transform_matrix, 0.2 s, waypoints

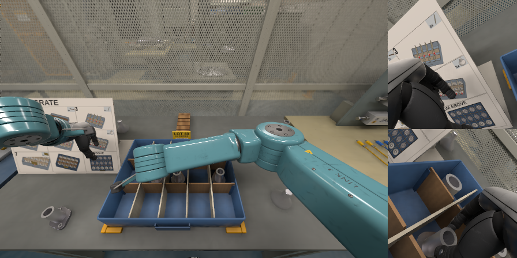R 409 139 924, 0 1 -100, 94 34 0, 13, tips 16 27 124, 16 64 126, 6 45 63. L 437 330 1017, 0 0 -100, -92 -40 0, 31, tips 15 -15 125, 15 -78 126, 6 -43 74. Base. Head 0 41. Camera 159 0 1351, 75 0 -66, 0 -100 0
right matrix: -0.342 0.940 -0.004 0.409 0.940 0.342 0.005 0.139 0.006 -0.002 -1.000 0.924; gripper: 0.013; thumb: 0.016 0.027 0.124; index: 0.016 0.064 0.126; middle: 0.006 0.045 0.063
left matrix: 0.396 -0.918 0.004 0.437 -0.918 -0.396 -0.003 0.330 0.005 -0.002 -1.000 1.017; gripper: 0.031; thumb: 0.015 -0.015 0.125; index: 0.015 -0.078 0.126; middle: 0.006 -0.043 0.074
base: 0.000 0.000 0.000
head: 0.001 0.722

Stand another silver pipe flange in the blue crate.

right matrix: -0.329 0.944 -0.010 0.409 0.944 0.329 -0.002 0.139 0.001 -0.010 -1.000 0.922; gripper: 0.016; thumb: 0.016 0.024 0.124; index: 0.016 0.066 0.126; middle: 0.006 0.044 0.063
left matrix: 0.402 -0.915 0.006 0.436 -0.915 -0.402 -0.002 0.330 0.004 -0.005 -1.000 1.015; gripper: 0.032; index: 0.015 -0.079 0.126; middle: 0.006 -0.043 0.075
head: -0.001 0.730
